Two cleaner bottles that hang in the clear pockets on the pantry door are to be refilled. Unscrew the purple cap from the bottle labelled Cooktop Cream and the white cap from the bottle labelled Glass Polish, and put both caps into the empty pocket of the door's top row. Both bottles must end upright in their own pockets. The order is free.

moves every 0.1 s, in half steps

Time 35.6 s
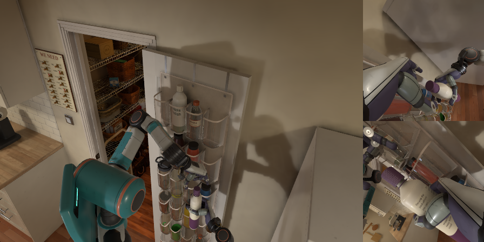C534 R518743437406497533533500594045t515516621i521587623m504566623r487571619l471591604e516772330 L524709434500600500403500478052t515501622i515405621m506464587r492469578l482468570e456669499

R494490496500478500500 L494492496500544500500t500489500i500509502
R493490495500478500500 L494496496499546498500t500489500i500504501
R495490494500478500500 L494500496499544498500t500490500i500505501e479526521
R492490493501476497500 L493504495500544500500t500492500i500507501
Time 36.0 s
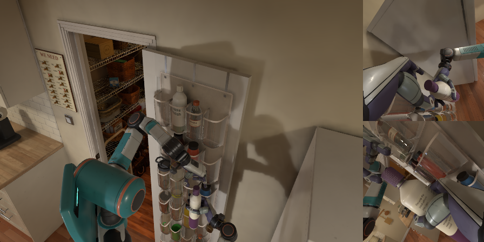C534 R517741436402497519519500598045t515516621i521587623m504566623r487571619l471591604e519769336 L523708434500600500400500508037t515490622i516411622m506464587r492469578l482468570e452675504

R494490492501478497500 L493506495500546500500t500494500i500510501
R495490494500478500500 L496508496498546501500t500496500i499504500
R495490494500478500500 L496508496498546501500i499503500
R496490493500478500500 L496506496500544500500t500503500i500503500
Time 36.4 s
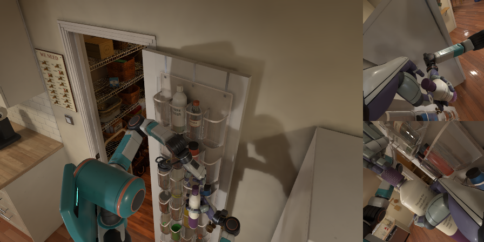C534 R516739433400498499499500600045t515516621i521587623m504566623r487571619l471591604e522766342 L522710432500600500411500546027t515483622i515419623m506464587r492469578l482468570e451681507

R495492494500480500500 L495502494500538500500t500501500i500503500
R496492496500484500500 L496498496500532500500t500502500i500499500e501508502
R496496497500490500500 L496498497500520500500t501492499i501508500m500501499r500501498l500500499
L497498499500508500500t500500499i500501500m500500501r499500500l500500501
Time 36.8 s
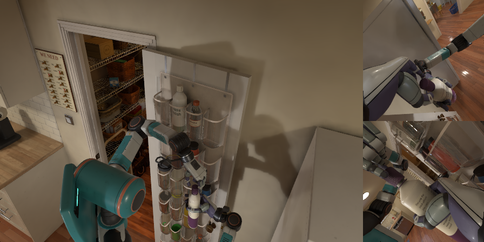C534 R515738432401497489489500599045t515516621i521587623m504566623r487571619l471591604e524764346 L521710432500600500422500562026t515484622i515422623m506464586r492469578l482468570e451684508

R499498498 Lt500498500m500499500
Lt499502501m500499500
hold
R500500500 L500500500
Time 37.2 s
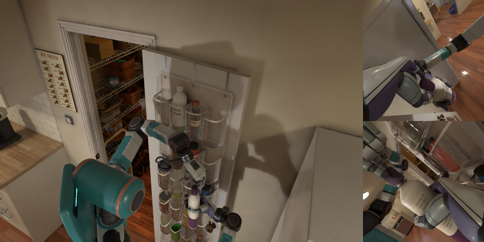C534 R515738432401497489489500599045t515516621i521587623m504566623r487571619l471591604e524763346 L521710431500600500422500563026t515484622i515422623m506463586r491469578l481468570e452684508

R501500502
L501500502
hold
hold
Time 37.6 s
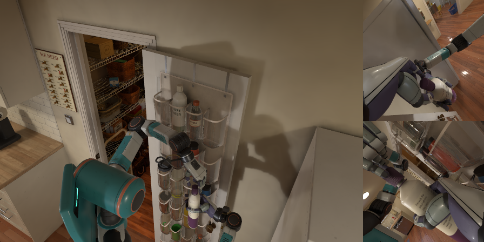C534 R515738432401497489489500599045t515516621i521587623m504566623r487571619l471591604e524763346 L521710432500600500422500563026t515484622i515422623m506463586r491469578l481468570e452684508

hold
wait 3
Lt500497500
Lt500494500i499503500
Rt501528495r501496500
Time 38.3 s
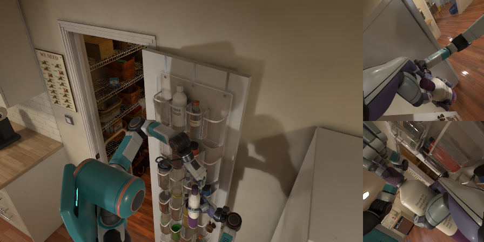C534 R515738432401497489489500599045t515516621i521587623m504566623r487571619l471591604e524763346 L521710432500600500422500563021t515480622i515424623m506463586r491469578l481468570e451684508

Lt500495500i500504500
L499500498t500495500i500506500
Ri499480500r500497500 Li500508500
Lt500495499i500508499
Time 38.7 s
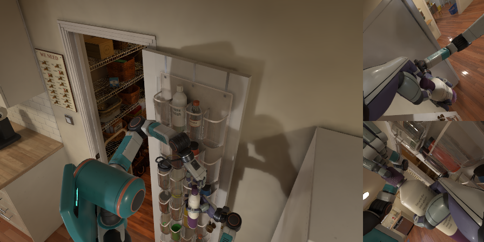C534 R515738432401497489489500599046t515516621i520586623m504566623r488572620l471591604e524764346 L521711432500600500422500563013t515475622i515431623m506463586r491469578l481468570e452684508

Lt500495499i501507499
Rt501529494r500499500 Lt500495500i500501500
Lt500497499i500503500
Lt501491497i502511498m500502497r501501496l501500498
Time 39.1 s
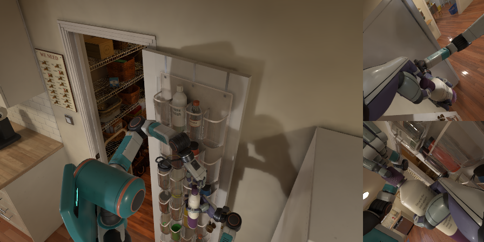C534 R515738432401498489489500599045t515516621i520586623m504566623r488573620l471591604e524763346 L522711432500600500422500563010t515472622i515431623m506463586r491469578l481468570e452684508

Lt502485495i503520496m500502496l502501496
Rr500497499 Lt502484494m500502496r501501496
L498498501t502483494i503519495m500502496r500501496l502500496
L498498501m500502496r500501496l502500496
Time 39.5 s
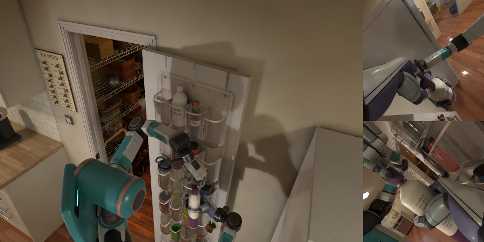C534 R515738432401497489489500599045t515516621i520586623m504566623r488572620l471591604e524763346 L522711432500600500422500563007t515472622i516433623m506466581r492470574l483469565e451684508

Ri500481500r500495499 Lm501501496r500501496l501501496
R499498498500500500500 L497498499m501501496r500501496l501501496
L502498499m500501496r500501496l500501496
R504500498 Lm500501496r500501496
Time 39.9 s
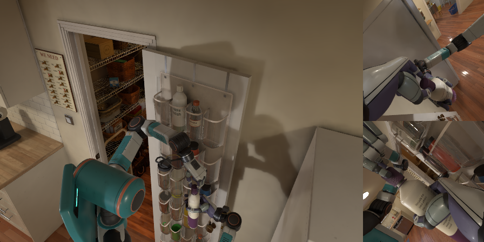C534 R515738432401498489489500599045t515516621i521586623m504566623r487572619l471591604e524763346 L522710432500600500422500563006t516472622i516433623m507467576r492471569l484470560e451684508

Lm500501496r500501496l500500498
Lm500501496r500501496l500499498
Rr500497500
Lm500500497r500500497
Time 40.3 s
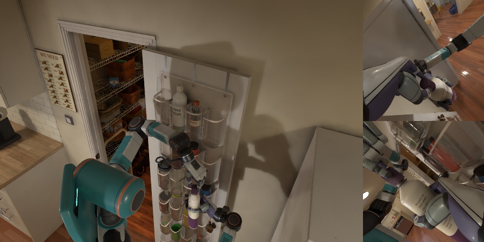C534 R515738432401498489489500599045t516516621i521586623m504566623r487572620l471591604e524763346 L522710432500600500422500563006t516472622i516433623m507468572r492472566l483469557e452684508

hold
Rr500498500l501500500
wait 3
L496498502
hold
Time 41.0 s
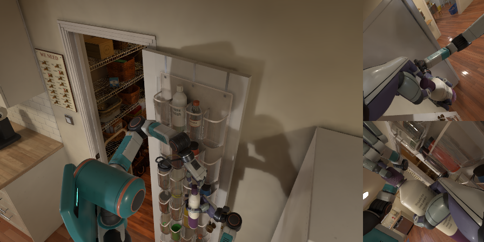C534 R515738432401498489489500599045t516516621i521586623m504566623r487572620l472591603e524763346 L522710432500600500422500563006t516472622i516433623m507468571r492472565l483469557e451684508

L496498500
hold
hold
R500502500500504500500 L500500500500492500500
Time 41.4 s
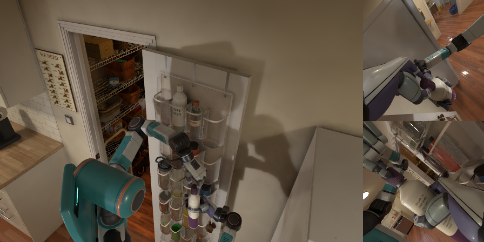C534 R515738432401498489489500599045t516516621i521586623m504566623r487572620l472592603e524763346 L521710432500600500422500563006t516471622i516433623m507468571r492472565l483469557e451684508

R501502502500508500500t500528494r501498500l499500500 L499502503500484500500
R500502500501512502500 L496502502500476500500
R501504502501516502500 L499502503502468499500
R505508506500520500500 L504506504502462499500
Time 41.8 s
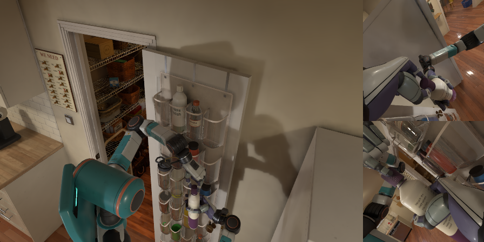C534 R515738432400498496496501600045t516516621i521586623m504566623r488573620l471592603e522765343 L521711432500600500414500551006t515471622i516433623m507468571r492472565l483469557e450683508

R506510508502522499500 L504508504500456500500
R505508506503524501500 L503508505500454500500e504476489
R503508505501524502500 L502506504500452500500e508470485
R502508504500524500500 L502506504501452502500
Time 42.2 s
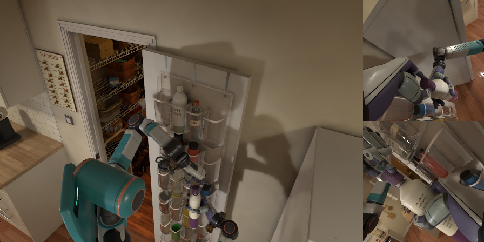C534 R516741435401498515515500599045t516516621i521586623m504566623r488573620l471592603e520769337 L523713434500600500401500515006t515471622i516433623m507468571r492472565l483469557e451678505

R504510504500524500500e487514466 L502508504501452502500
R507510505501524502500e486512467 L504508503500450500500t504483495r500499498
R505508506503524501500 L504508504500450500500
R504508504502526499500 L503506505500452500500
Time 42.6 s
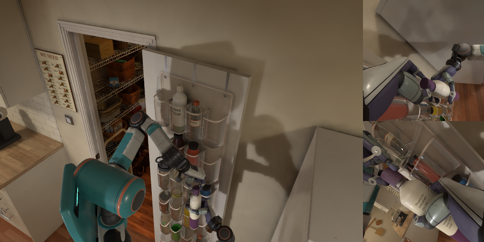C534 R518743437405498533533500595045t516516621i521586623m504566623r488573620l471592603e517772331 L524715435500600500403500477006t516472622i516434623m507468571r492471564l483469557e456672501

R503508505500526500500 L502508504500452500500
R504508504501524502500 L502508504502452499500e528470466
R505510506501524502500 L503508505502450499500e527470464
R505508506500524500500 L503508505500452500500e530476465
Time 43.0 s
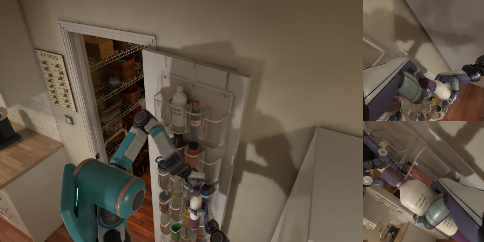C534 R519745439412498548548500588045t515516621i521586623m504566623r488573620l471592603e513774325 L524717436500600500415500447006t517472622i516434623m507468571r493471564l483469557e462666494

R503508505500522500500 L504506504500454500500e530480467
R503508505500520500500 L502506504500458500500
R503508505500518500500 L502506504500464500500t501482494l501500500
R502506504502516499500 L502506504500470500500
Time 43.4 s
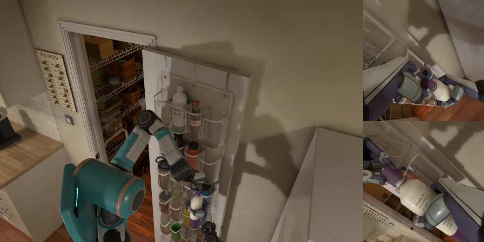C534 R521747441422498563563501578045t515516621i521586623m504566623r488573620l471592603e511776321 L525719437500600500440500420006t517472622i516434623m507468571r493471564l483469557e468663488

R501502502502512499500 L501504502501478502500e508480476
L500498500500488500500e496474479
L499492498500496500500
L498490501e492488493
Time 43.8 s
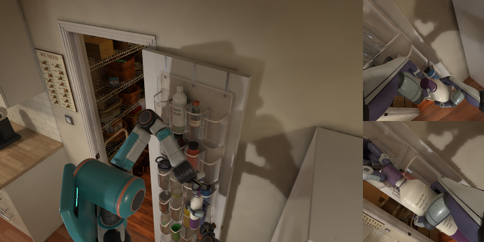C534 R521747441426498567567500574045t515516621i521586623m504566623r488573620l471592603e510776320 L525719437500600500449500414006t517472622i516434623m507468571r493471564l483469556e468659484

L499490503
hold
R497498499
Rm501488496r499497499l501499500
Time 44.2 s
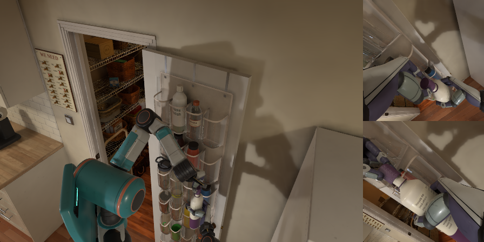C534 R521747442425498567567500575045t515516621i521586623m504566623r488573620l471592603e510776320 L525718437500600500449500414006t517472622i516434623m507468571r493471564l483469556e467658484

R500500500
R502500499
Rt500527495r500497499l500502499
R499498498 L499500498
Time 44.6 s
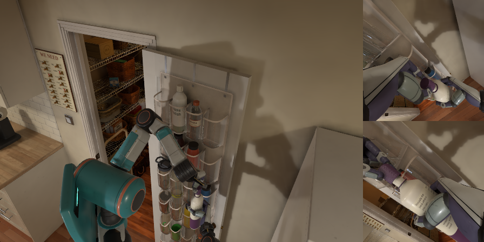C534 R521747442426498567567500574045t515516621i521586623m505566623r487572620l472591603e510776320 L526718437500600500449500414006t517472622i516434623m507468571r493471564l483469556e467658484

R500498500r500495499l500503499 L502500499
Rl500504499
hold
Rl500501500
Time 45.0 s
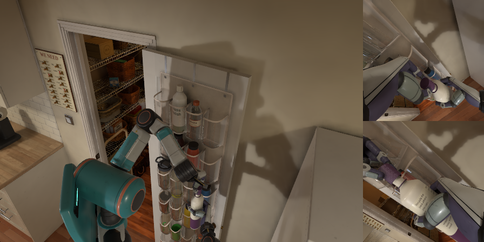C534 R522747442426498567567500574045t515516621i521586623m505566623r487572619l472596602e510776320 L526718437500600500449500414006t517472622i516434623m507468571r493471564l483469556e468658484

hold
Rl500498501 L497486499t500482494i502518496r499500499
L498456501
L500426504502500499500e470470490
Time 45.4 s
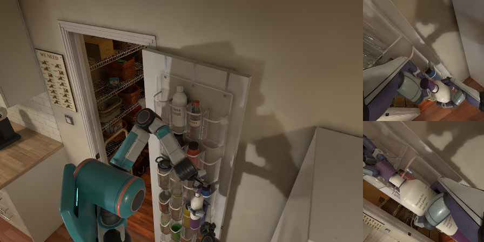C534 R522747442426498567567500574045t515516621i521586623m505566623r487572619l472594602e510776320 L526714437500600500449500414006t516472622i516434623m507468570r492471564l483469556e467657483

Rl500498501 L501408515505500497500e456454484
L504400525508502494500e453460487
L508398534508504494500e462474496
L509402540510504493500e468484498
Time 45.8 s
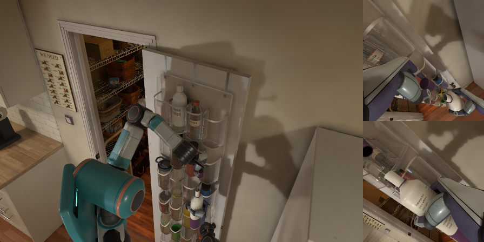C534 R521747441426498567567500574045t515516621i521586623m505566623r487572619l472593603e510776320 L527695441503600504448505415006t515472622i516434623m507468570r492471564l483469556e457649481

Rt501528495m500487495r501495499 L510404542510502493500e471484496
L509402540510502493500
L508400538512504492500
L507404541513504494500
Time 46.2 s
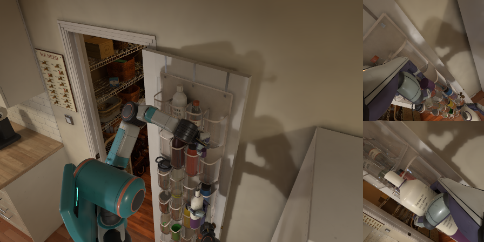C534 R522747442426498567567500574045t515516621i521586623m504566623r488572619l472593603e510776320 L530670452508599512446515417006t515472622i516434623m507468570r492471564l483469556e452646480

L510404542513502494500e485482483
L510404542512502492500e486480480
L508402538512504492500e490482480
Rt502529494 L513408543510504493500e496486479
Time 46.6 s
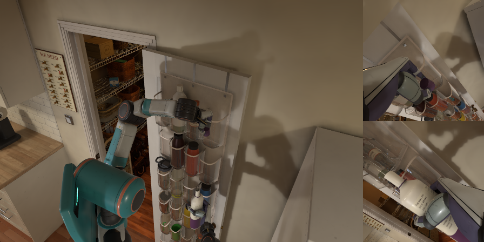C534 R522747442426498567567500574045t515516621i521586623m504566623r488572619l472593603e510776320 L532649462513597520445524420006t515472622i516434623m507468570r492471564l483469556e450642476

L521420556508502494500
L534444568506502495500
L548482579
L555510580500500500500
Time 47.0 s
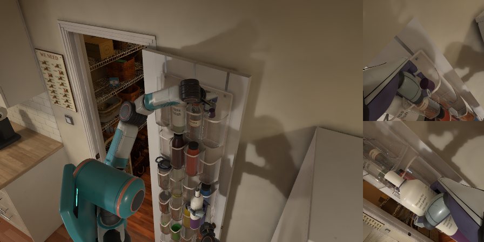C534 R521747442426498567567500574045t515516621i521586623m504566623r488572619l472592603e510776320 L539636476517596524445529422006t515472622i516434623m507468570r492471564l483469556e453642474

L547520566
L530516543500500500500t503482494m500499499
L508506516
R496498497500500500500 L498500501
